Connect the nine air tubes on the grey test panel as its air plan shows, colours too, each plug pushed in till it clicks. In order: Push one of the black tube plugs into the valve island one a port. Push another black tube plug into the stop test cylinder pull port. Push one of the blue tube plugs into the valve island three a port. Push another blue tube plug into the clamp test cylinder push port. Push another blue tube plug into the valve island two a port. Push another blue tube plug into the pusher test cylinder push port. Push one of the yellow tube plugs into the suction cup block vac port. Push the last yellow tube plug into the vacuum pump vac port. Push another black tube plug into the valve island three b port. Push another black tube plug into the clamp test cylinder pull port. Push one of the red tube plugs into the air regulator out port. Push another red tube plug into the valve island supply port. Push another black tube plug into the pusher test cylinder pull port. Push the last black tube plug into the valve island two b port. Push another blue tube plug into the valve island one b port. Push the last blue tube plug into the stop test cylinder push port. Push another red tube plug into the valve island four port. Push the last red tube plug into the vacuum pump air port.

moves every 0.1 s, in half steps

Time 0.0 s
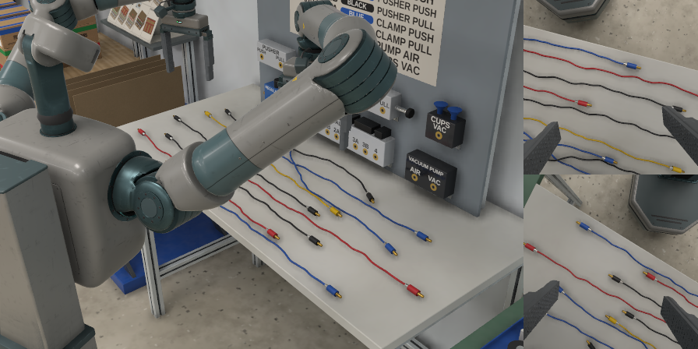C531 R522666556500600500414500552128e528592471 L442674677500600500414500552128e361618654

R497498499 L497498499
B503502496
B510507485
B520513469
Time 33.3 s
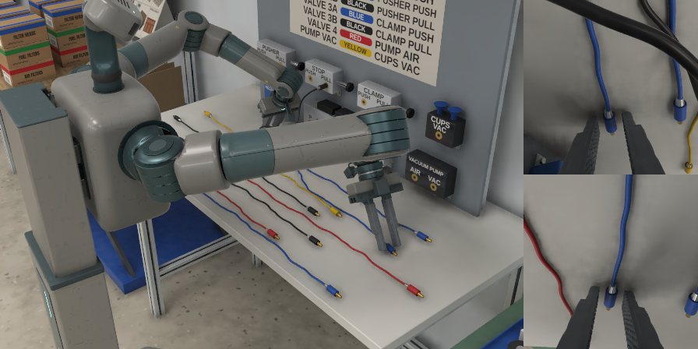C531 R570745561522582447593500538030e551646524 L498745730476582552409500459029e439654716

hold
L499498498
hold
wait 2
R499466510500498500500 L503464491
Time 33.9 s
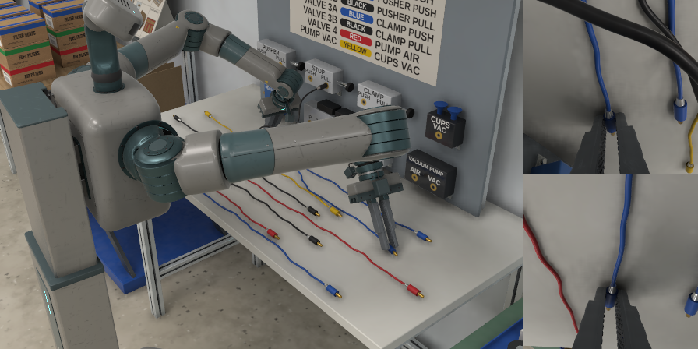C531 R570745561521582447593500538013e551646524 L498745730477582553408500460013e439654716

R500436522500492500500 L511430484500504500500e505458492
R503414531500480500500 L520390480499518498500
R505414530500468500500 L524370482500532500500
R509418525500458500500 L528358489500542500500
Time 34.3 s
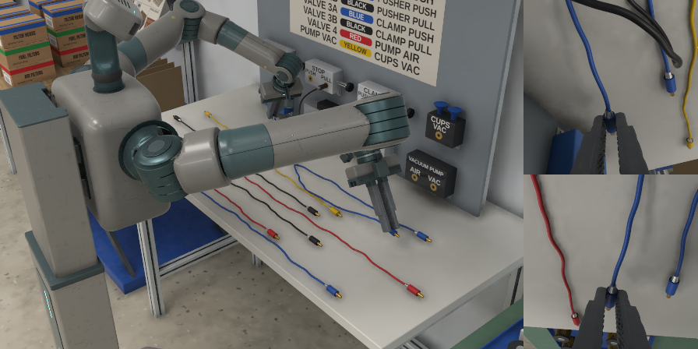C531 R571733566527582450588500548013e550639524 L502729727483582555405500470013e438645716

R512424523500454500500 L534356494500546500500
R509428525500452500500 L538356499500548500500
R503434531500452500500 L542358495500550500500
R495438541499452498500 L538366471500552500500e473430491
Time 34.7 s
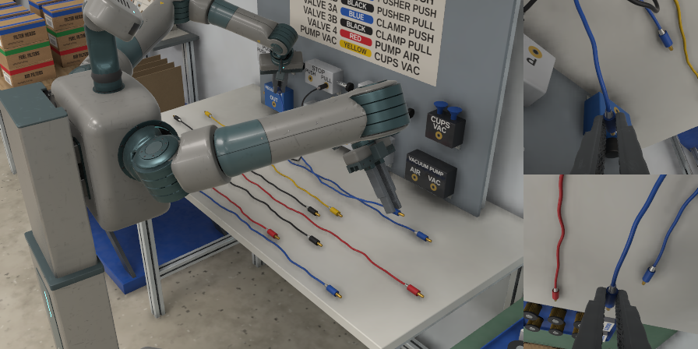C531 R572723569538582458574500567013e548631520 L507709727496582557400500493013e432632716

R490442547499450498500 L536378441502552499500e481434486
R486446552500450500500 L530402407502550499500e493440481
R485448555500452500500 L524428382500550500500e503452479
R482452557500452500500 L519452364500550500500
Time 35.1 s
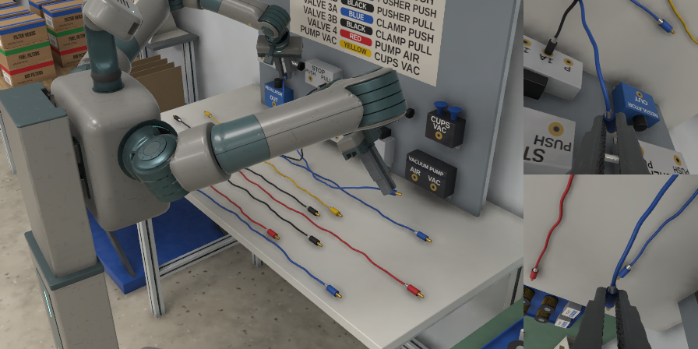C531 R570713579549582471550500587013e546625520 L513691712515582556403501525013e429621714

R480454558500452500500 L514472355500550500500
R479454559500450500500 L511488350500550500500
R479454559500450500500e487470499 L507498348498550501500
R476454558500452500500 L507506348498552501500
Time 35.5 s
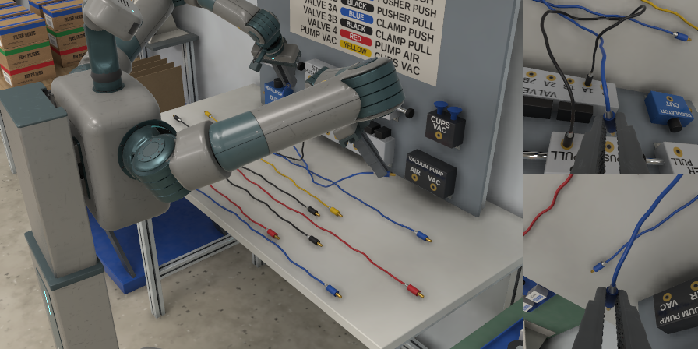C531 R567706588555582486525500597013e544621520 L515689688530582550414500551013e432617710

R477456560500452500500 L508514347498552501500e543494470
R475454561501452502500 L515526350498552501500e552500466
R475456561500450500500 L526538355498550501500e563510462
R474456560502450499500 L541556371498542501500e576528458
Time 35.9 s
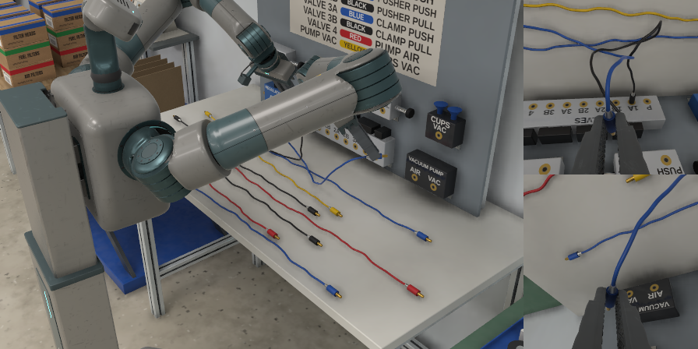C531 R564699598557582501498501600013e542616519 L518693665542582539432500573013e439616705

R472456561502450499500 L554574392498534501500e584546457
R474456562503452501500 L570590424e587562458
R475456564501452502500 L580600458e580574465
R478458566500452500500 L587606491499504498500e564582478
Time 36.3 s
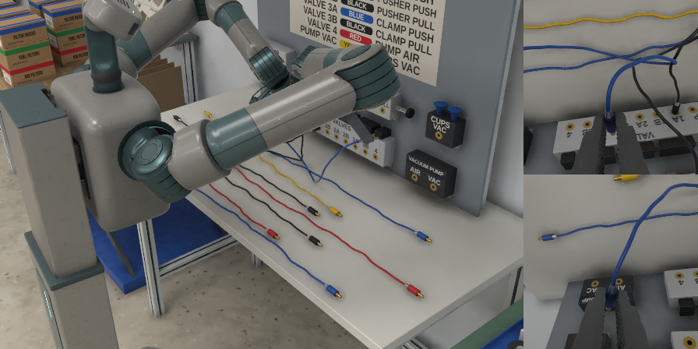C531 R560693608554582517471500596013e541614518 L530708653545582534441499580013e453624698

R484460567500450500500 L589606516
R493464574500450500500 L589604538
R506468579500454500500 L587600551
R525480579500466500500 L578590554
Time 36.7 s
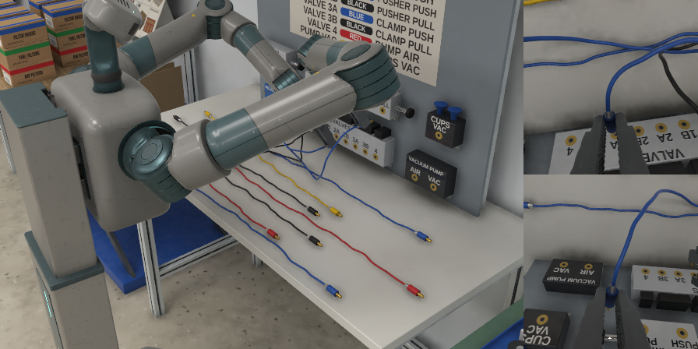C531 R559687620548582530447500585013e541613518 L544725658545583533441500581013e461637695

R539490572502478499500 L567576552
R535498551 L543550537
L521524522501500497500
hold
